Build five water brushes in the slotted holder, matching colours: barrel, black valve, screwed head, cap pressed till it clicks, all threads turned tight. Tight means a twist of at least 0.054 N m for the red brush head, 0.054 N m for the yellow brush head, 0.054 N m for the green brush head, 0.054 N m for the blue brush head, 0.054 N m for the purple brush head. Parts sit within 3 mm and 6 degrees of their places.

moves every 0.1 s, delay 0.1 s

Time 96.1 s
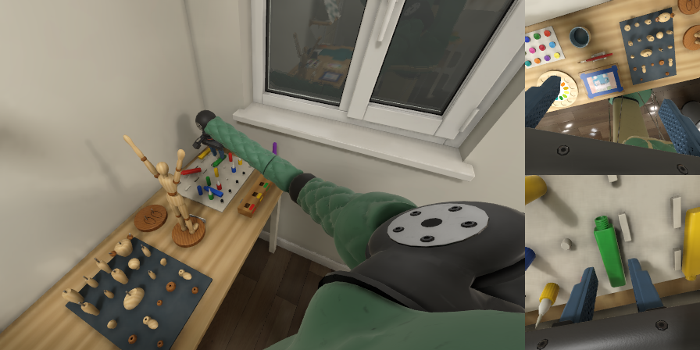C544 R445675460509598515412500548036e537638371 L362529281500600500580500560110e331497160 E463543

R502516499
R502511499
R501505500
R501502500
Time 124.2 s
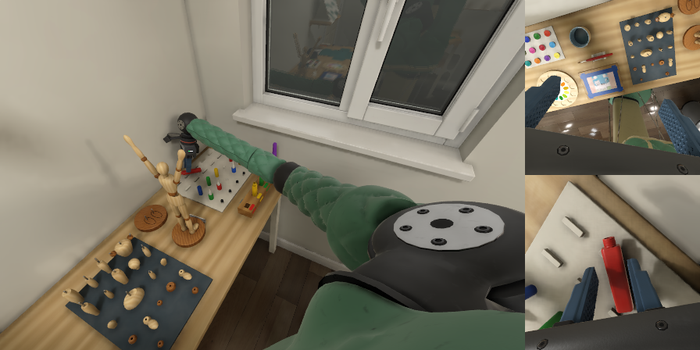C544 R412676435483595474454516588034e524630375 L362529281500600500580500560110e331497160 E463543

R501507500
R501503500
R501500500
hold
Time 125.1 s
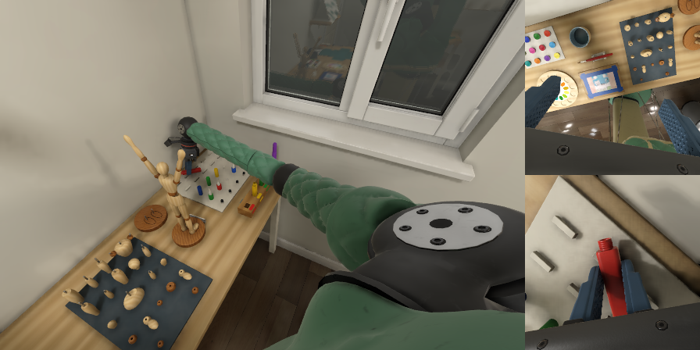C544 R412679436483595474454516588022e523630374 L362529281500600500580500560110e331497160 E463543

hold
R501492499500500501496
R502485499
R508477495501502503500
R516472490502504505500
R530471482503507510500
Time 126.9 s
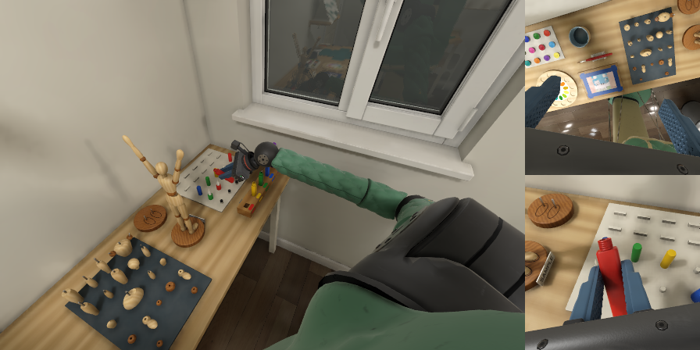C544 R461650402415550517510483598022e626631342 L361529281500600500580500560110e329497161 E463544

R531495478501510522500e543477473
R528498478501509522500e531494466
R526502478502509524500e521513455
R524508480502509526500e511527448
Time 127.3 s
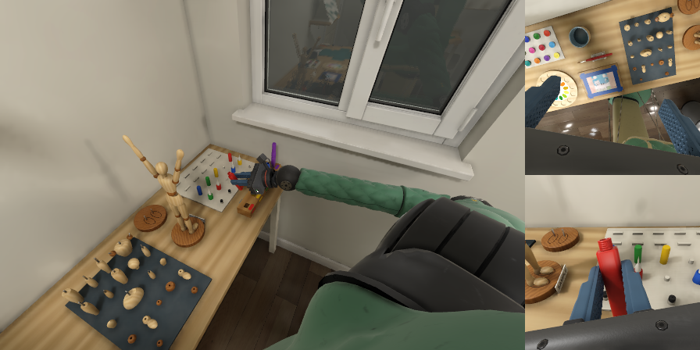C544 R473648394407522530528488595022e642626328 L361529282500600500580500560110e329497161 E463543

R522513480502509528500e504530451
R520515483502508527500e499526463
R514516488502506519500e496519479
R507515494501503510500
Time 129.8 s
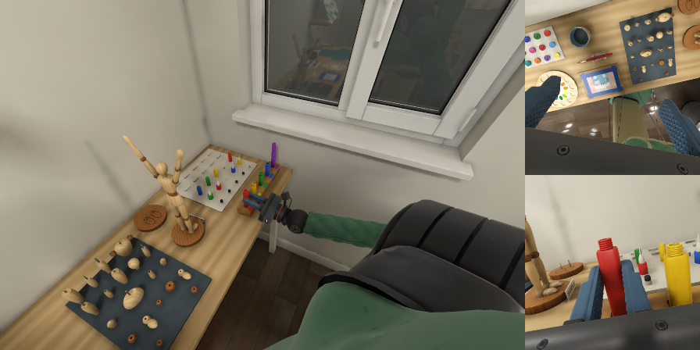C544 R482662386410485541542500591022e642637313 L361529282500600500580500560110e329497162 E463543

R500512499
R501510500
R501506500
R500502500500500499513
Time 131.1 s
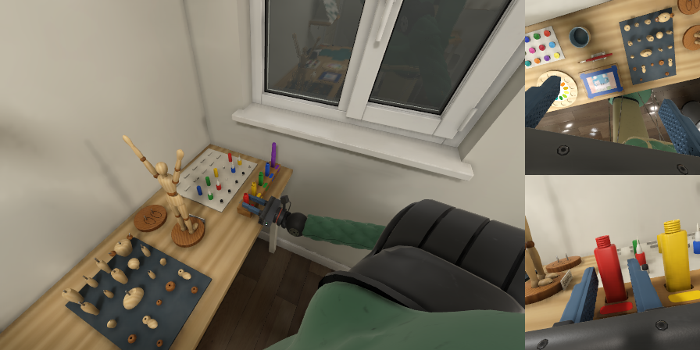C544 R482667386410485541542500591035e641638313 L361529282500600500580500560110e329497162 E463543

R506485496
R507482496
R507483496
R504488498501500501500
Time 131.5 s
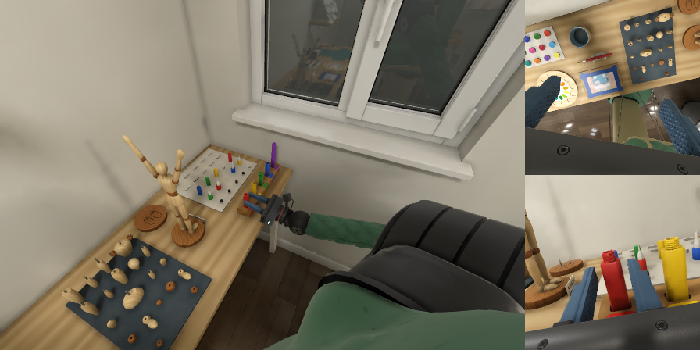C544 R484661385410486541542500591035e644635312 L361529282500600500580500560110e329497162 E463543

hold
hold
hold
R501498499
R501495499e499497502 L501495498e499496503
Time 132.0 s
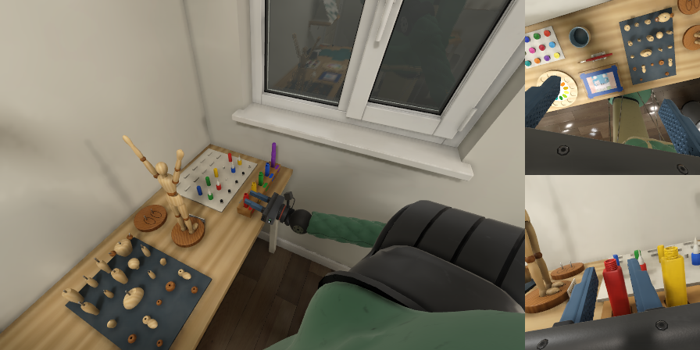C544 R484660385410485541542500591035e644634312 L361529282500600500580500560110e329497162 E463543

R501489499e498491502 L501489498e499490503
R500482499e498484502 L501482498e499482503
R500476499e498480502 L501477499e500477504
R500470499e499478502 L500471499e500475504
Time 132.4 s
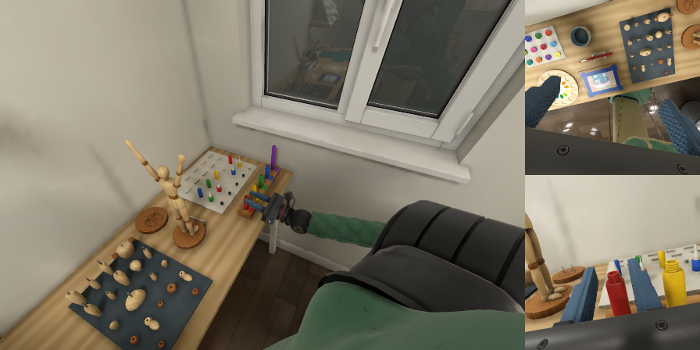C544 R484660385410485541542500591035e644634312 L361529282500600500580500560110e329497162 E463544

R501471499e499479501 L500471499e500476504
R501475499e498480501 L501475498e499478504
R500477499e498479502 L501477499e499477504
R500477499e497479503 L500478499e499477504
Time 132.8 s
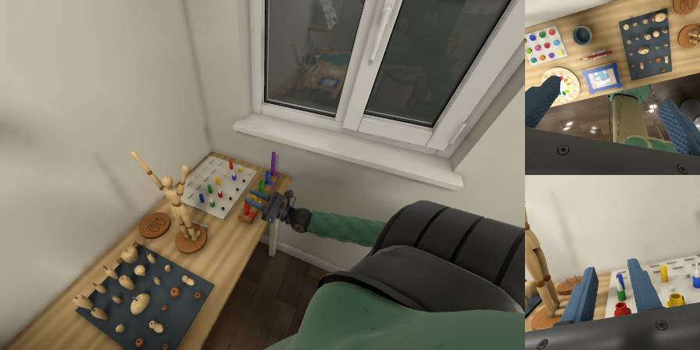C544 R484659385410485541542500591035e644634312 L361527282500600500580500560110e329497162 E463543

R500477499e498479503 L500478499e499477503
R501476499e498479502 L501477498e499478503
R501476499e498479502 L501476498e499477503
R500477499e498479502 L501477498e499477504
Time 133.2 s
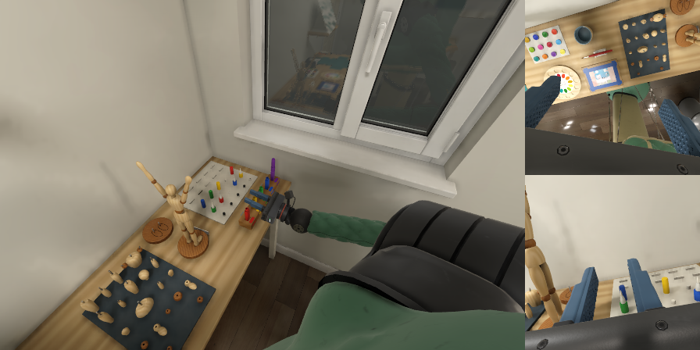C544 R484659385410485541542500591035e645634312 L361527282500600500580500560110e329497162 E463543

R500477499e497480502 L501477499e499477504
R500477499e497479502 L501478499e499477504
R501483499e497480503 L500483499e499479503
R501489499e497487503 L500490498e499486503
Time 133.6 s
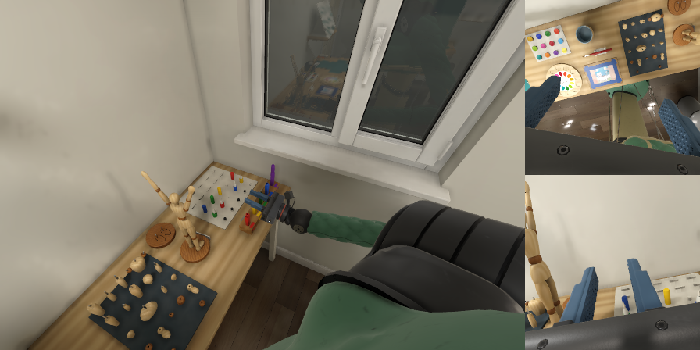C544 R484660385410485541542500591035e644634312 L361529282500600500580500560110e329497162 E463543

Re497496503
R500499499
hold
hold
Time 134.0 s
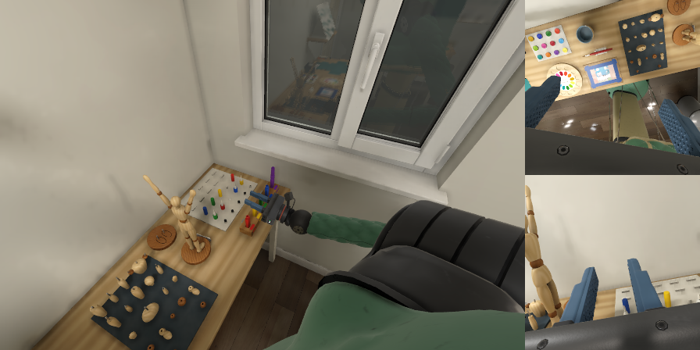C544 R484661385410485541542500591035e644634312 L361529282500600500580500560110e329497161 E463543

hold
R500502502498500497491
R498506507497500493500
R495513516494500486500
R493521524491500480500
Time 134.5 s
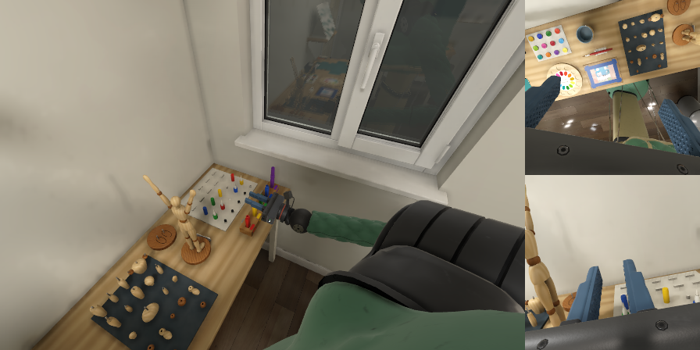C544 R484663387409492541541500591026e643635313 L361529282500600500580500560110e329497162 E463543

R493525529489500476500
R493527530488500474500
R494527530487500473500
R495528529487501473500e468520523
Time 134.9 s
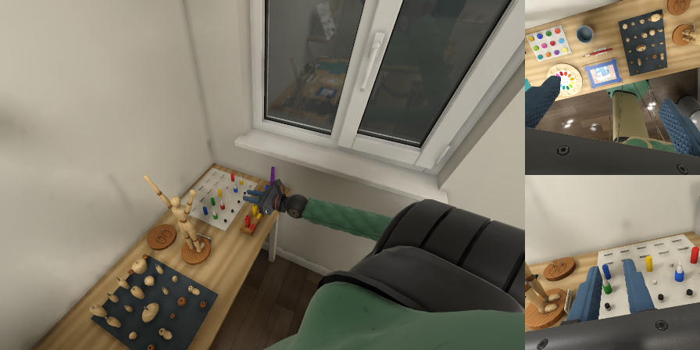C544 R480674399413529540541500591026e636641317 L361529282500600500580500560110e329497161 E463543

R496526529488501473500e467512533
R496527529487500473500e464506543
R497525529488500473500e462499548
R497526528488500473500
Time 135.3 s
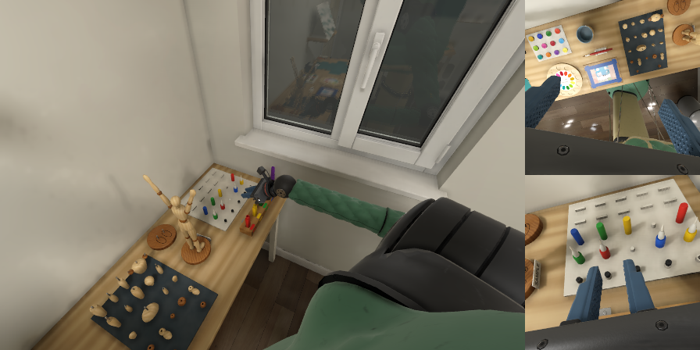C544 R478685411430564531542501591026e623643332 L361529281500600500580500560110e329497161 E463543

R498525528487501473500
R498524527487501473500
R498523527488500473500
R498522528488500473500
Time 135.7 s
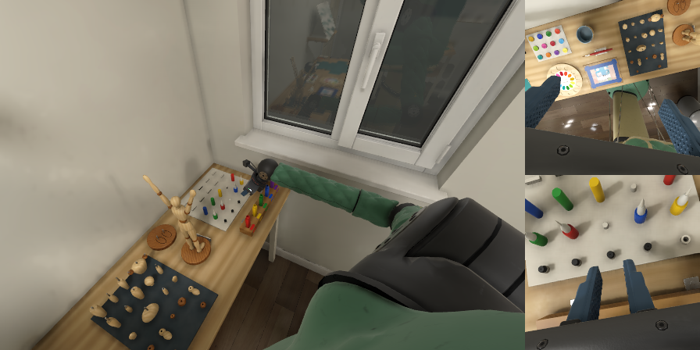C544 R477697423460590518543501590026e604642349 L361529281500600500580500560110e330497161 E463543

R499520525489500475500
R499517524490500476500
R500512518492500482500
R500507510495500489500
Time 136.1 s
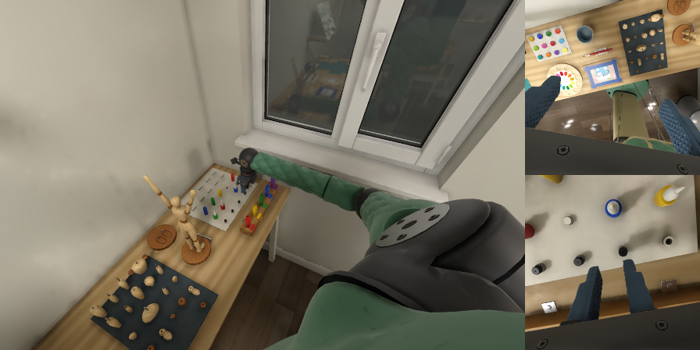C544 R477705434493600503542500591026e583642361 L362529281500600500580500560110e330497160 E463543

R502502503498500495500
R502499500
hold
hold
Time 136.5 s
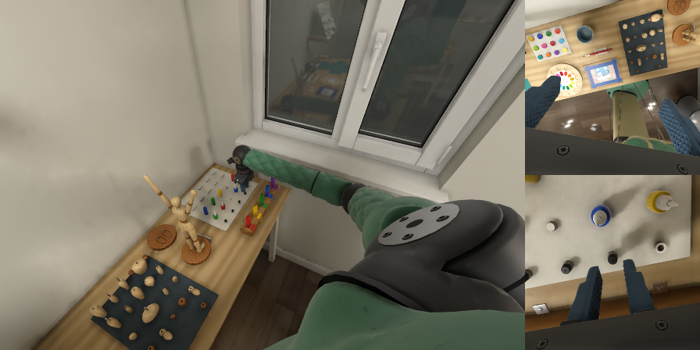C544 R477706435500600500542500591026e581641362 L362529280500600500580500560110e330497160 E463543

hold
hold
R500499500
R501499500
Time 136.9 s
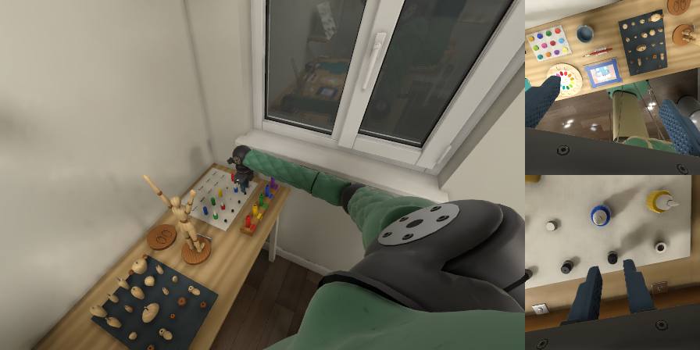C544 R477707436500600500542500591026e580641363 L362529281500600500580500560110e330497160 E463543

hold
hold
hold
hold
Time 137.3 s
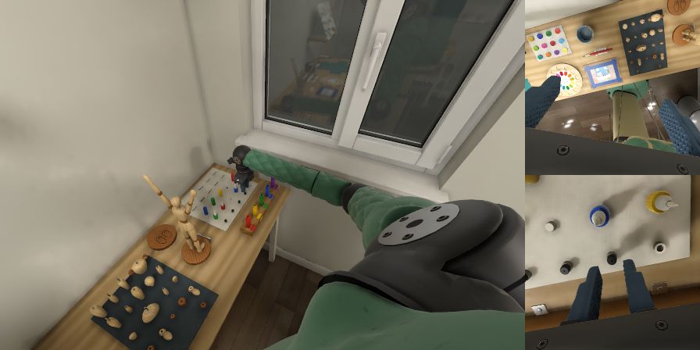C544 R477707436500600500542500591026e581641363 L362529281500600500580500560110e330497160 E463543

R500505499500501499500
R499512499
R499515499
R500513500
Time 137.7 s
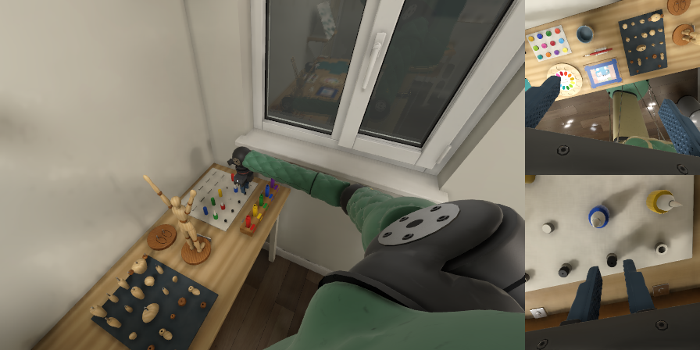C544 R477710436501600500543500590026e579643362 L362529281500600500580500560110e330497160 E463543

R501509499
R501504499
hold
hold
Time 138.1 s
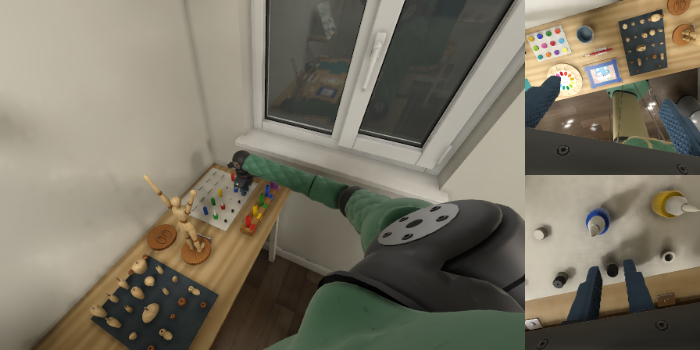C544 R477714436501600500543500590026e578643361 L362529281500600500580500560110e330497160 E463543

R501499499500500501475
hold
R501499500500500500500
hold
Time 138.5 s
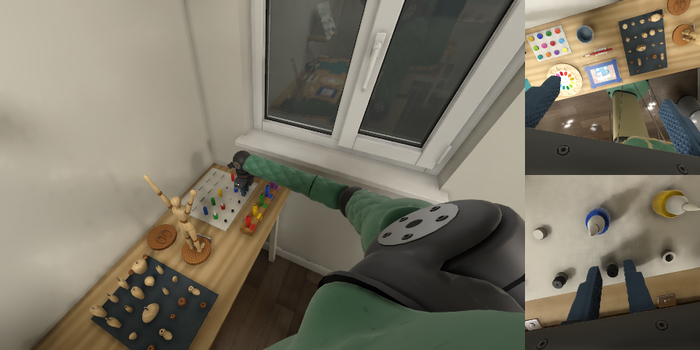C544 R477714436500600500543500590011e578644361 L362529281500600500580500560110e330497160 E463543

hold
hold
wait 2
R500493499
R501487499
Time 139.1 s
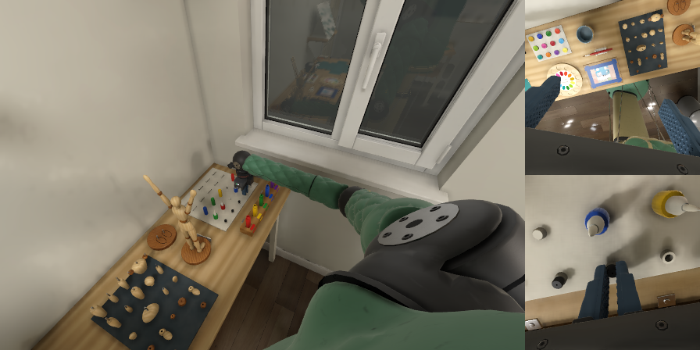C544 R477713436501600500543500590010e578643361 L362529281500600500580500560110e330497160 E463543

R506477498
R512469497
R525464493
R537462491
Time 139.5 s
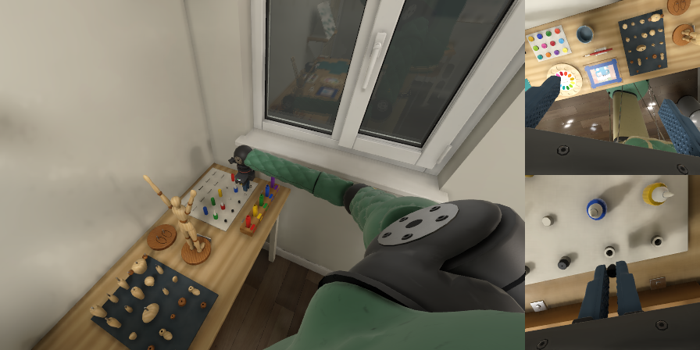C544 R482702434500600500543499590010e586639362 L362529281500600500580500560110e330497160 E463543

R543463489
R543463490
R539466491
R532472492
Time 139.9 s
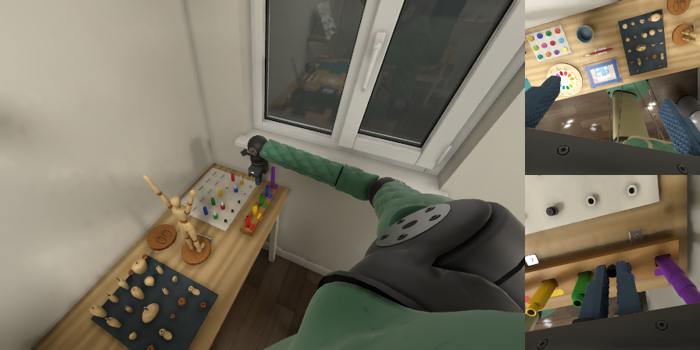C544 R498688431500600500543500590010e603631361 L362529281500600500580500560110e330497160 E463543

R523480494
R513487496
R506494497
hold
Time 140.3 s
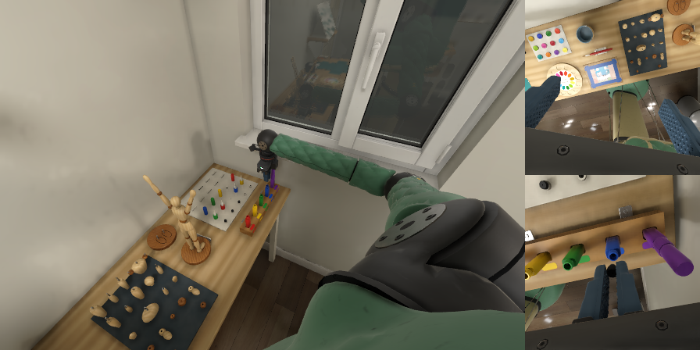C544 R504682429500600500543500590010e610626360 L361529281500600500580500560110e330497160 E463543

hold
R500498499
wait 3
R500498498
hold
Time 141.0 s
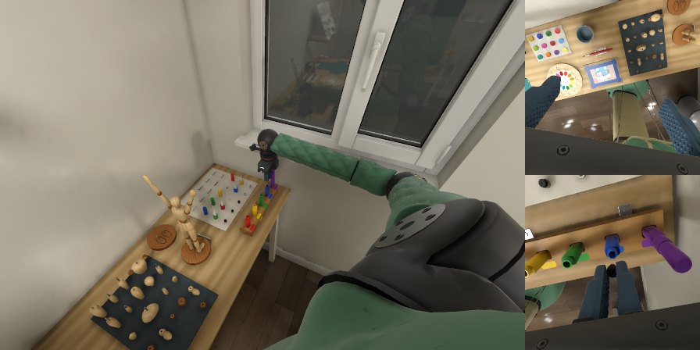C544 R504682429500600500543500590010e610626360 L362529281500600500580500560110e330497160 E463543

hold
hold
R501506499
R500514499
R500518499
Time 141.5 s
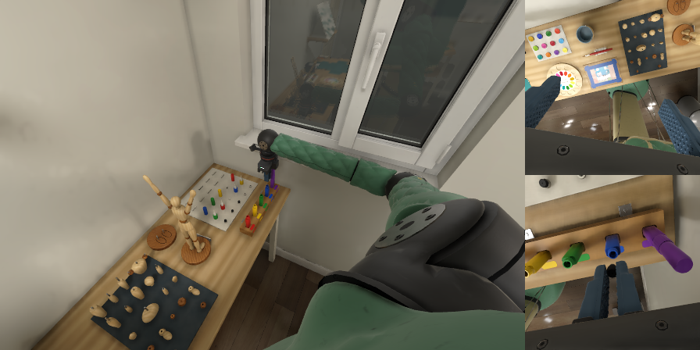C544 R505684429500600500543500590010e610627359 L362529281500600500580500560110e330497160 E463543

R500515499
R501511499
R500507499
hold
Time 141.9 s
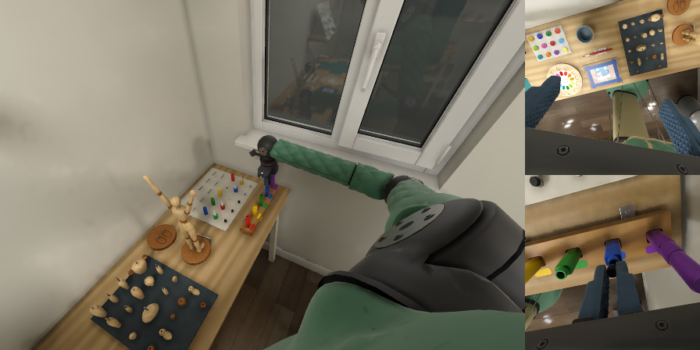C544 R504691429500600500543500590010e609629358 L362529281500600500580500560110e330497160 E463543

hold
hold
R501500499
R501502499
R500502499
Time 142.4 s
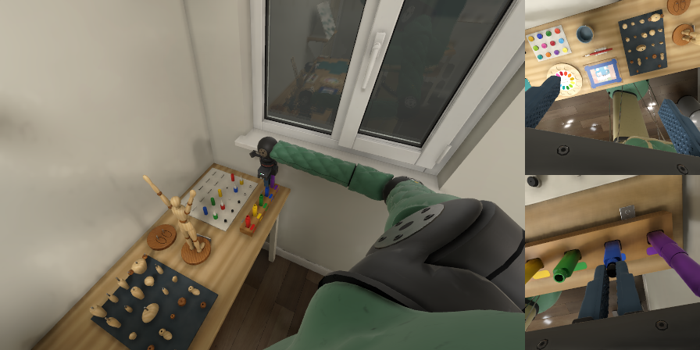C544 R504691429500600500543500590010e609629358 L362529281500600500580500560110e330497160 E463543

R500501499500500500514
hold
hold
hold
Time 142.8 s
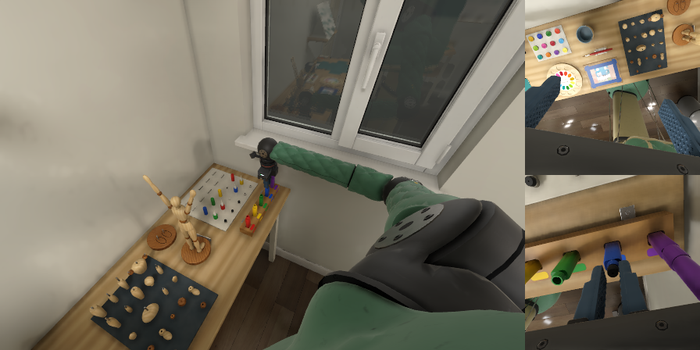C544 R504692429500600500543500590024e609629358 L362529281500600500580500560110e330497160 E463543

hold
R500493499
R498487498
R488484496
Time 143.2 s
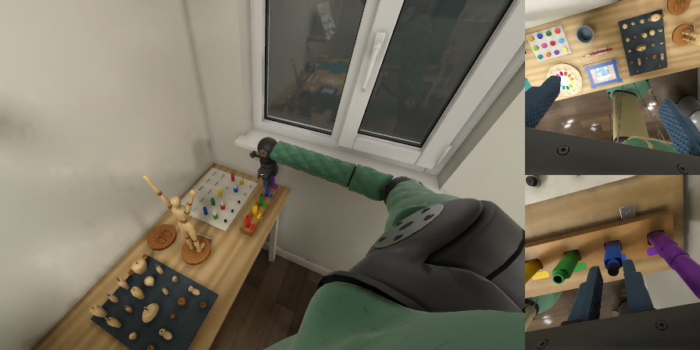C544 R504690429500600500543500590024e609629358 L362529281500600500580500560110e330497160 E463543

R475486494
R461498491
R452511488
R447523487
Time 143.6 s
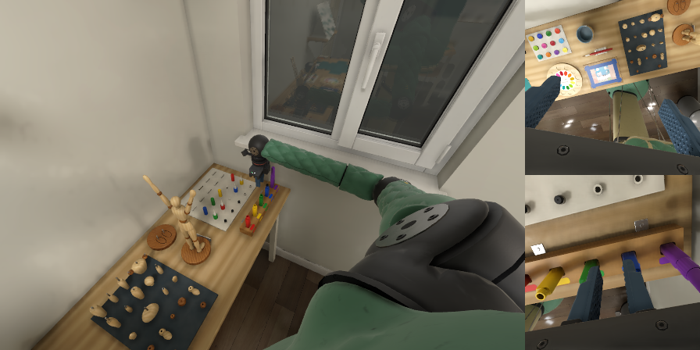C544 R490690426500600500543500590024e598634361 L361529281500600500580500560110e330497160 E463543

R452528488
R462531490
R471529492
R482521495
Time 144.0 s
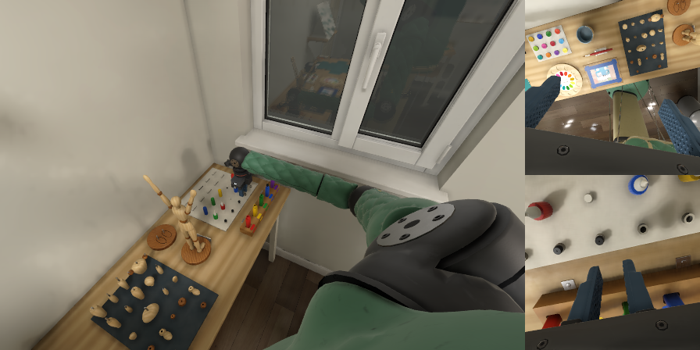C544 R474702422501600500543500590024e584643360 L362529281500600500580500560110e330497160 E463543

R488514495
R496506498
hold
R501499500
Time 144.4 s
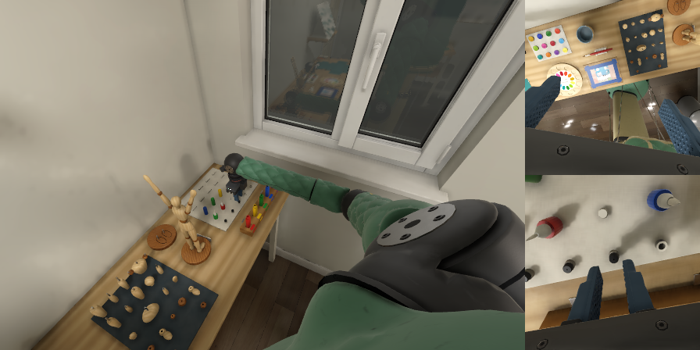C544 R470706421501600500543500590024e580645359 L362529281500600500580500560110e330497160 E463543

hold
hold
hold
R502499500
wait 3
R501505501
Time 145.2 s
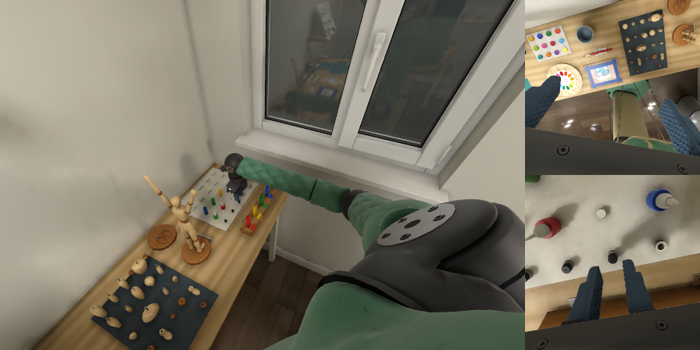C544 R470706421501600500543500590024e581645359 L362529281500600500580500560110e330497160 E463543

R501512501
R501516500
R501515500
R501510500
